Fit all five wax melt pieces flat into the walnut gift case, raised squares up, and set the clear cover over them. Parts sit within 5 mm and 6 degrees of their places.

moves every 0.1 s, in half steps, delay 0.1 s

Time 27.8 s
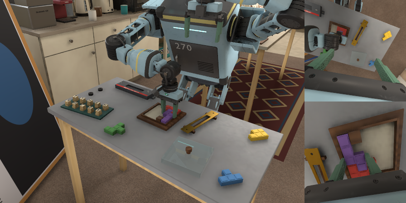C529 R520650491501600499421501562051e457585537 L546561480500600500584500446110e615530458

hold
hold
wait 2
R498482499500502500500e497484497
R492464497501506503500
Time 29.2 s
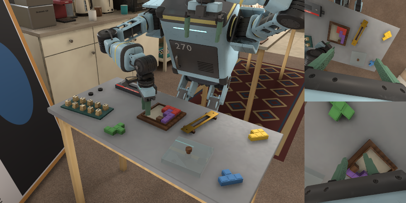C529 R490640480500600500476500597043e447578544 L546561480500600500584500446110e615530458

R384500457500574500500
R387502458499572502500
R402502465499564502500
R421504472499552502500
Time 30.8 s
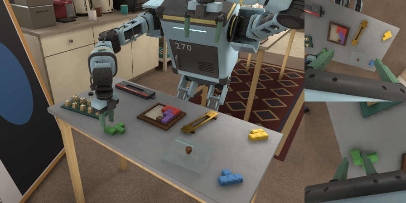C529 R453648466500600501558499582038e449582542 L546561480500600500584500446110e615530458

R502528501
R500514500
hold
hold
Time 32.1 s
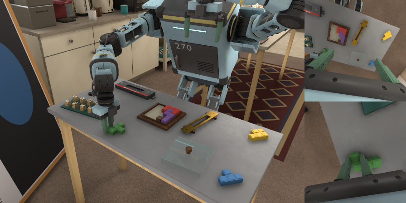C529 R453653467500600500558500582025e450584542 L546561480500600500584500446110e615530458

R500484500
R502464501
R508438503
R520424509
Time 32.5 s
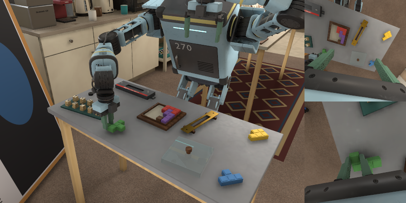C529 R454648467500600500558500582025e449582543 L546561480500600500584500446110e615530458

R554438527500502500500
R586466546e476488521
R604488554501502498500e481494519
R606496554501504498500
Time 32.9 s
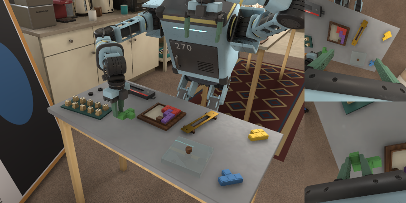C529 R467637473499600499559501581025e444577547 L546561480500600500584500446110e615530458

R610502556
R606502554501504498500
R595508549
R581514542501502498500
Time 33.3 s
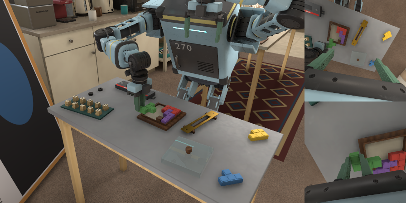C529 R491638486500600499561501579025e444580547 L546561480500600500584500446110e615531458

R554524527
R527526513e508510494
R509518505
hold
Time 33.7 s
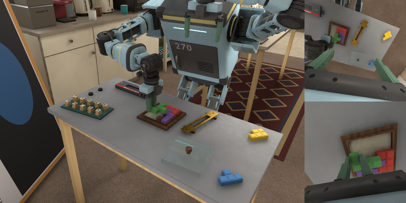C529 R499642490500600500561500579025e446582546 L546561480500600500584500446110e615531458

hold
hold
R498506499500502500500
R498512499
R498514499
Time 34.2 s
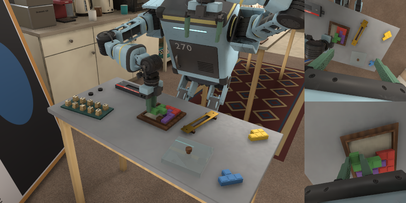C529 R499644490500600500562500578025e446583546 L546561480500600500584500446110e615531458

R499510497
R500510500
R502512501
R502512501
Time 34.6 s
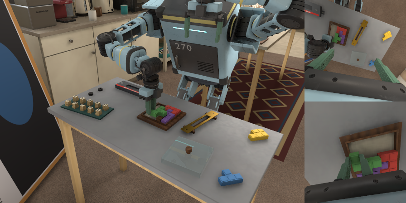C529 R499646490500600500562500579025e446584546 L546561480500600500584500446110e615531458

R502510501
R502510501
R502512501
R501512498
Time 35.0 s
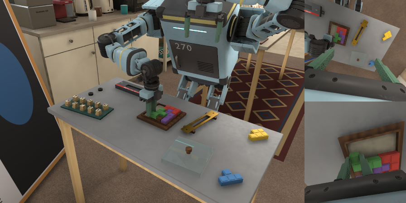C529 R499648490500600500562500578025e446585546 L546561480500600500584500446110e615531458

R501510496
R501506498
R503504499
hold
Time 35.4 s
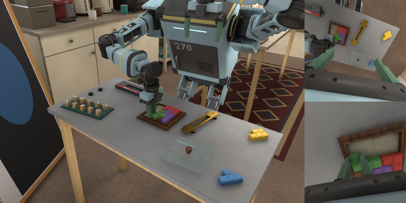C529 R499650490500600500562500578025e447586546 L546561480500600500584500446110e615531458

R501502498500500500510
R500502500498500499507
hold
R500500500
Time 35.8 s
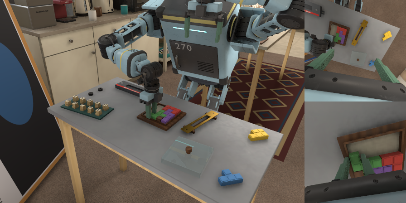C529 R499650489500600499562501578032e447587546 L546561480500600500584500446110e615531458

hold
hold
R500482500 L503508491500488500480
R498460499502500501540 L504518480500472500500
R490434499502500501540 L508532465500454500500
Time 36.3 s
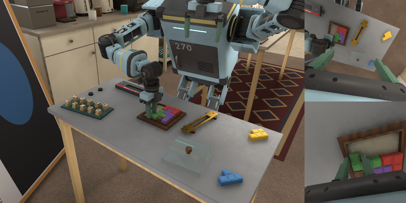C529 R499649489500600499562501578032e447586546 L546562479500600500586500449106e616531458

R478418497500500500540 L509544453500438500500
R442434496500500500540e470456521 L513554443500424500500e535520497
R408464492502500501540 L513558437500418500500e537520497
R387486492502500501536 L514558433500414500500e532520498
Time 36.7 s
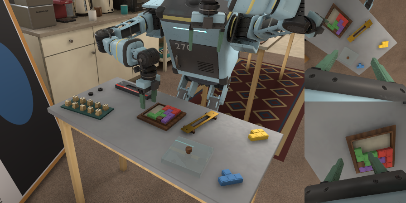C529 R491634489500600500562500579082e441577550 L549572468500600500600500498090e623536457

R383496490 L514560433500412500500
R383500490 L515560435499412502500
R385502491 L516560434500414500500
R391500491 L516558434500414500500
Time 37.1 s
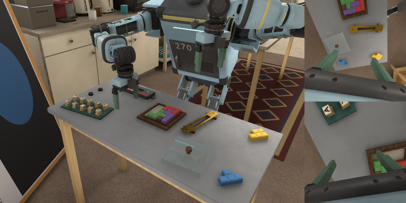C529 R466632487500600500562500579110e434575558 L552586454500600500581500559090e628542456

R401500492 L513560435500414500500e511520497
R426500494 L513562435500412500500e507516498
R453500497 L515560435500414500500
R477500499 L518560434500414500500
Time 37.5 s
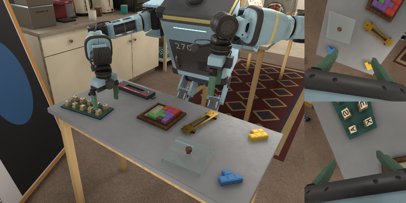C529 R447633485500600500562500579110e432575561 L555599440500600501530499596090e630546455

L516558434500412500500
L513560435500412500500
R500500500 L513560435500412500500
L513560435498414499500e485518493
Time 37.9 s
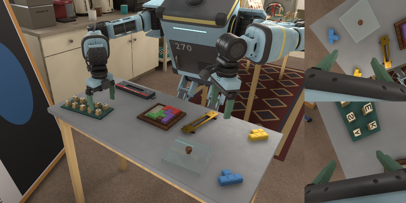C529 R445632485500600500562500579110e432575561 L558611426500600501466499594090e629552454

L515560435500414500500e485518495
L515560435500414500500e479524493
R500502500 L515560435500412500500e473528491
L513558435500414500500e467530491
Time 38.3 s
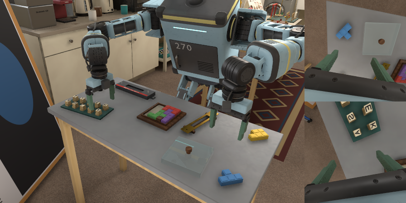C529 R445632485500600500562500579110e432574562 L561623414500600501421500561090e626556453

L515558437500416500500e465530492
L513554443498422499500
L512554451498434499500
L505542466499454502500
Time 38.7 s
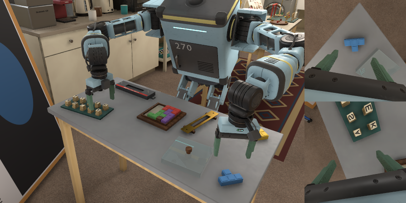C529 R445632485500600500562500579110e432575561 L564635401500600501400500503090e619562451

L504530482500474500500
L501516492
L501506498498498499500
hold
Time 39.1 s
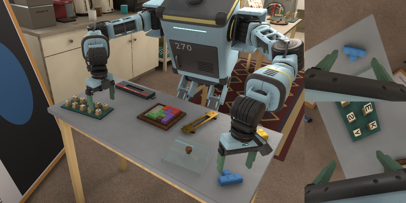C529 R445632485500600500562500579110e432575561 L565642396500600500402500480090e614567451

hold
L501514503
L500530506
L499546510
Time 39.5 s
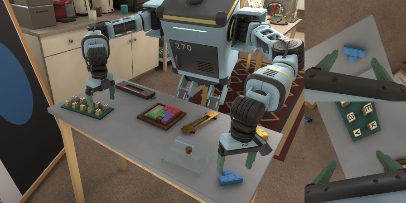C529 R445632485500600500562500579110e432575561 L565644396500600500402500480090e614568451

L499552510
L500546506
L501532503
L500516500
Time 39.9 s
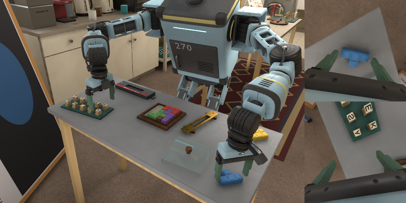C529 R445632485500600500562500579110e432575561 L565653398500600500402500480090e614572451

L500506500500498500500
hold
hold
L501500498500500500495
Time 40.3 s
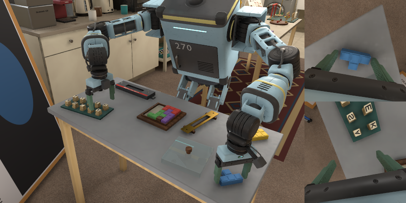C529 R445632485500600500562500579110e432575561 L565655398500600500402500479090e613573451

hold
L500500500
L499500502500500500495
hold
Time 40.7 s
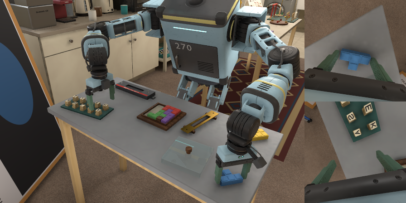C529 R445632485500600500562500579110e432575561 L565655398500600500402500479080e613573451

L500500500500500500495
hold
L500500500500500500495
hold
L500500500500500500495
L500496500
L500480500
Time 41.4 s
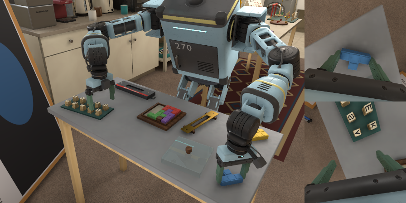C529 R445632485500600500562500579110e432575561 L565655398500600500402500479076e613573451

L500460500500502500500
L496432505500504500500
L488414517502512501500
L466430550502534501500e519454500
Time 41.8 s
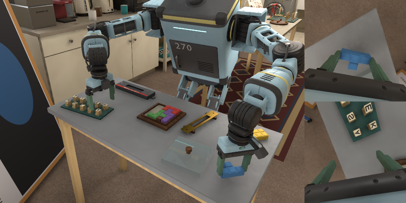C529 R445632485500600500562500579110e432575561 L564645399500600500402500482076e616569451

L445464583500558500500
L432488602498570499500
L429496605500572500500
L427500606503574499500
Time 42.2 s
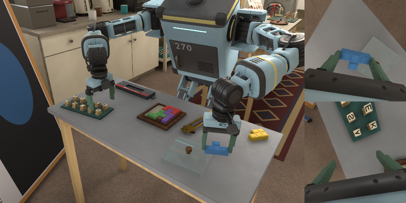C529 R445632485500600500562500579110e432575561 L553637416500600499403500524076e619561451

L427500604501574498500
L427500604500572500500e454490499
L427500606500574500500
L427500606500574500500
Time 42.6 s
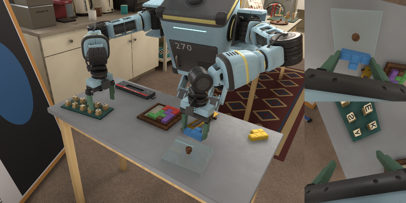C529 R445632485500600500562500579110e432574561 L537637439501600500430501571076e611560451

L429502605502572501500
L429500607502572501500
L430500608500572500500e420500513
L429500607500574500500e416498518
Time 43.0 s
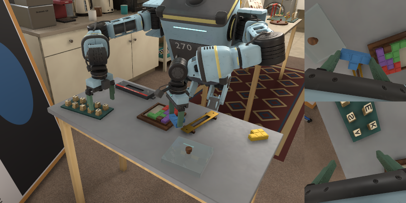C529 R445632485500600500562500579110e433574561 L520637465501600500484500599076e593560453

L429498605500572500500e411500525
L429498605500572500500e411504532
L430502601502570501500e414506537
L438506591502562501500
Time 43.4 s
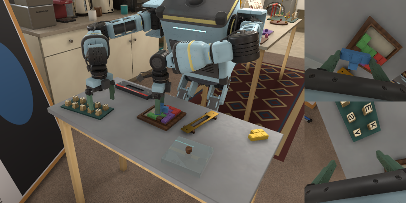C529 R445632485500600500562500579110e432574561 L505637487501600500537500593076e574561460

L449510576499552502500
L467516548499534502500
L483524526502518501500
L493518508502506501500
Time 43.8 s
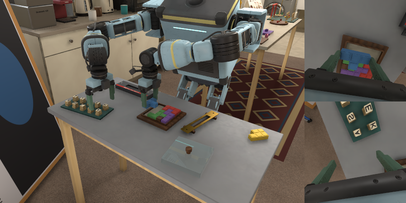C529 R445632485500600500562500579110e432575561 L498641498500600500561500579076e564564466

hold
hold
hold
L505506504
L508514507
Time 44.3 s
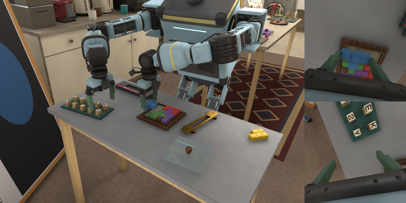C529 R445632485500600500562500579110e432575561 L498642499500600500561500579076e563565466

L507524504
L504528501
L500524500
L500514500
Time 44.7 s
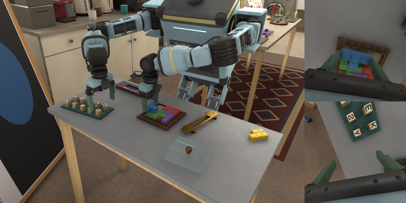C529 R445632485500600500562500579110e432575561 L499647500500600500561500579076e563567466

L501510498
L503508497
L503510497
L500512500
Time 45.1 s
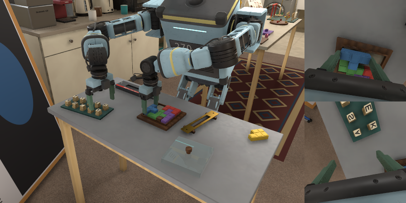C529 R445632485500600500562500579110e432575561 L499649499500600500561500579076e564569466

L498514499498500499500
L497510497
L496506499
L498504499
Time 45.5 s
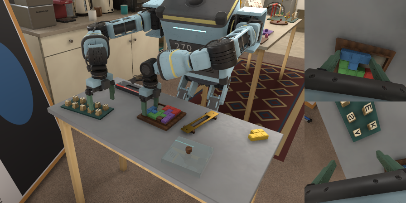C529 R445632485500600500562500579110e432575561 L499651499500600500561500579076e563570466

hold
L498502499500500500510
L498502499500500500508
L500500500
